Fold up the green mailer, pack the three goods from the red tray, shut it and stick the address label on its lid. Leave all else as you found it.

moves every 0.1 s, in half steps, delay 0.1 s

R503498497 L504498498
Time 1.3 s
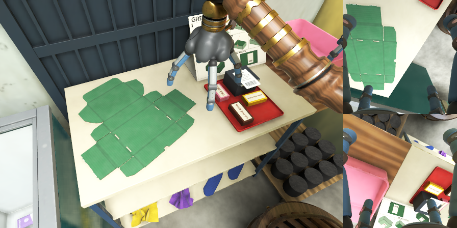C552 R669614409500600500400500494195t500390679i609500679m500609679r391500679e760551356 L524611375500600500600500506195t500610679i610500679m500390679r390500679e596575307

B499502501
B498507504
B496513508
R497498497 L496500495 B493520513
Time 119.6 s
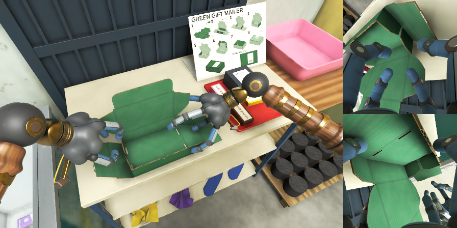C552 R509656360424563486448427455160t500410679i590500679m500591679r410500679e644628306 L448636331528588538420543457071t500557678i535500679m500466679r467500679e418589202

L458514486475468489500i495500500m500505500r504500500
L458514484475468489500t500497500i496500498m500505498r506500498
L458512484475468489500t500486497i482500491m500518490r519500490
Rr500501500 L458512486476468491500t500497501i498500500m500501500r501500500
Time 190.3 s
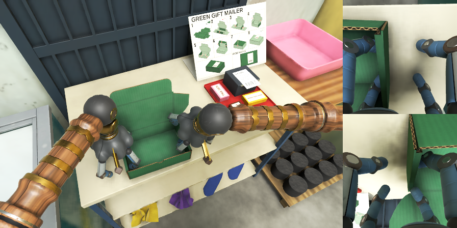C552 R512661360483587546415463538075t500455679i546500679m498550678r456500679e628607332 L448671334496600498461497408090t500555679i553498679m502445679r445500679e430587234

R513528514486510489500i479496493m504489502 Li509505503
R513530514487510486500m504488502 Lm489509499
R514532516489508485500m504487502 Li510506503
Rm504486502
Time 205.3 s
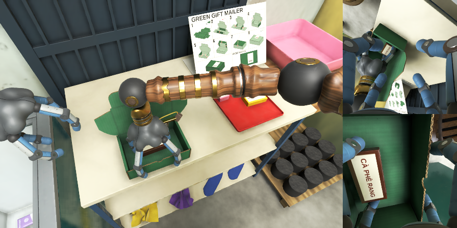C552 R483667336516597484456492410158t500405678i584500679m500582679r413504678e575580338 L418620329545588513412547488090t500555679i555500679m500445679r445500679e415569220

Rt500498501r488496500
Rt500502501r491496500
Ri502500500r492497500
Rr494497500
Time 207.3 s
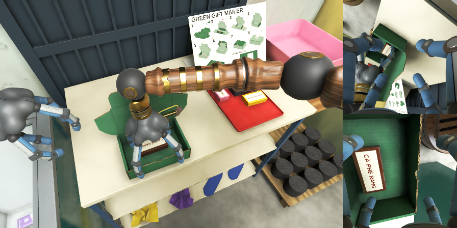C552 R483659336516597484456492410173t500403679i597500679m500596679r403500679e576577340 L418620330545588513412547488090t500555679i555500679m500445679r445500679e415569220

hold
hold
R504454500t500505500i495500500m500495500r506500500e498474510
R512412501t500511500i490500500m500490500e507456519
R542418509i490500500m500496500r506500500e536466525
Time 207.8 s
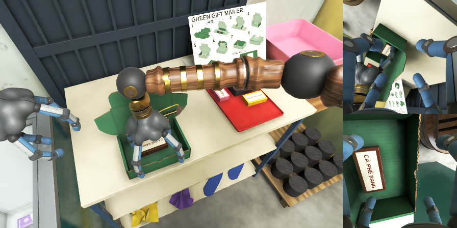C552 R483658336516597483456492410173t500403679i596500679m500596679r403500679e576575341 L418620330545588513412547488090t500555679i555500679m500445679r445500679e415569219

R575448518t500504500i495500500m500495500r506500500e564484528
R594472527t500498500i498500500m500497500r505500500e581496527
R601490528t500498500i499500500
R603498527t500501500
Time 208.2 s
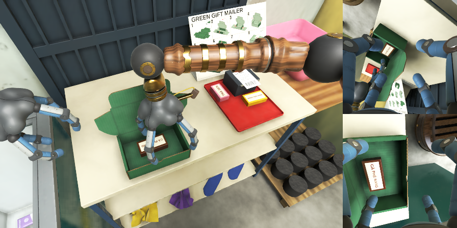C552 R496643341515598485456492410157t500412679i587500679m500588679r412500679e591570348 L419620329545588513412547488090t500555679i555500679m500445679r445500679e415569220

R603498527i496500500m500496500r505500501
R604496529t500509501i485500501m500486501r515500501e587502508
R602496530499502498500t500502500i497500500m500497500r503500500e588496505
R598494532500520500500i503500500m500503500r496500500e592502499
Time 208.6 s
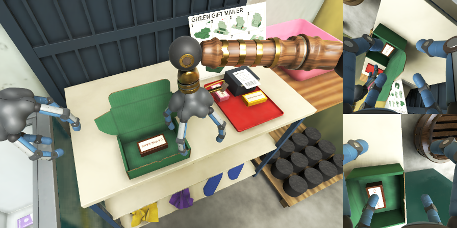C552 R519642347515598484456492410149t500414679i583500679m500583679r418500679e613572350 L418620330545588513412547488090t500555679i555500679m500445679r445500679e415569219

R592494537498540501500e592512490
R575494542499554503500e582516486
R555494547501564502500e564514486
R533494566501564502500
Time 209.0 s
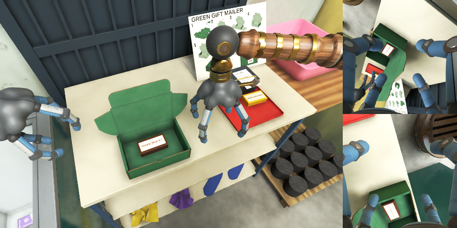C552 R536641354510598481439491422151t500414679i585500679m500585679r415500679e635574348 L419620330545588513412547488090t500555679i555500679m500445679r445500679e415569220

R516494587502560504500i501500500
R508496598502558504500
R505496601502554504500
R502496600503552503500e481492507
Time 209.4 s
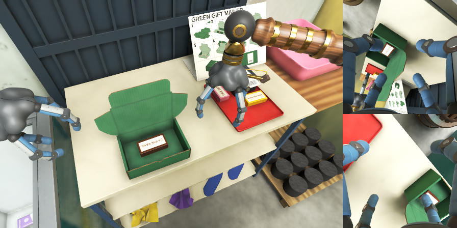C552 R542640373496598480407489465151t500414679i586500679m500585679r414500679e641576347 L419620330545588513412547488090t500555679i555500679m500445679r445500679e415569220

R501496601503554503500e476488509
R501496601503554503500e471488509
R501496601505552502500e467490509
R501494601506552504500e463488511
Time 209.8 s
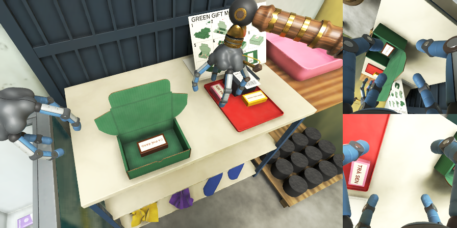C552 R542640397487598483401488505151t500414679i586500679m500585679r414500679e637574348 L419620330545588513412546488090t500555679i555500679m500445679r445500679e415569220

R501496592506550504500e461488511
R502496556505530502500
R499496516503510501500
hold
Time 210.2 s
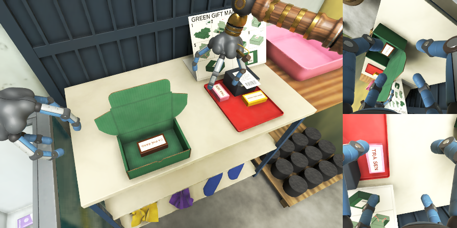C552 R542640416481598490408486537151t500414679i586500679m500586679r414500679e632572350 L419620330545588513412546488090t500555679i555500679m500445679r445500679e415569219

hold
hold
hold
R499500498
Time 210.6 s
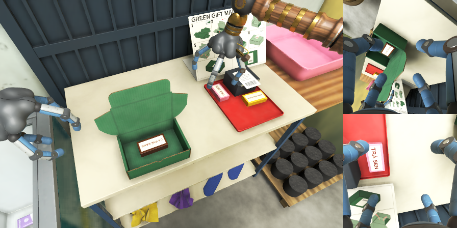C552 R542639416481598491409486538151t500414679i586500679m500586679r414500679e632572350 L419620330545588513412547488090t500555679i555500679m500445679r445500679e415569219

R498500496
R498498496
hold
hold
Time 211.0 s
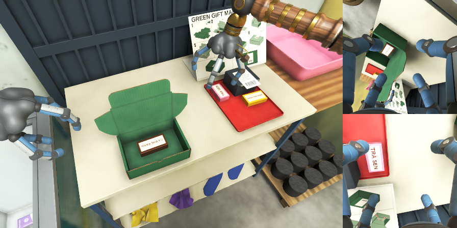C552 R542640416481598491409486538151t500414679i586500679m500586679r414500679e631572350 L419620330545588513412547488090t500555679i555500679m500445679r445500679e415569219

hold
R501530497
R501562497
R501572497
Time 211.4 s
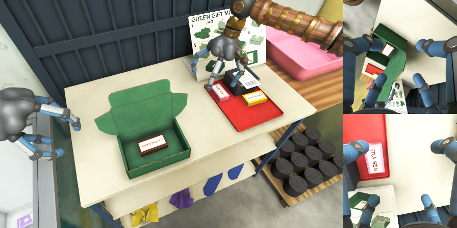C552 R541645416481598491409486538151t500414679i586500679m500586679r414500679e631573349 L419620330545588513412547488090t500555679i555500679m500445679r445500679e415569219

R502564499e482524491
R500554496503500501500e484520494
R502544495e482520495
R501534497e480514496
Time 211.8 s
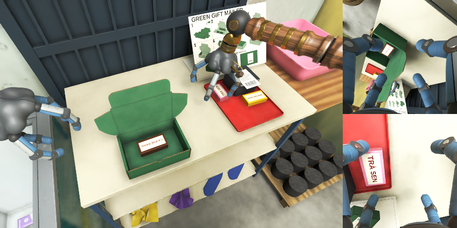C552 R541659416481598491409485538151t500414679i586500679m500586679r414500679e629580347 L419620330545588513412546488090t500555679i555500679m500445679r445500679e415569219

R502528499
R501528497
R501528497
R501516497
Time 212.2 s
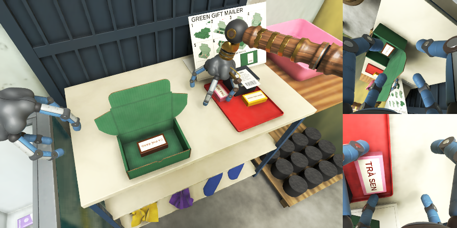C552 R541665416481598492409485538151t500414679i586500679m500586679r414500679e627583346 L419620330545588513412547488090t500555679i555500679m500445679r445500679e415569219

hold
hold
hold
hold
hold
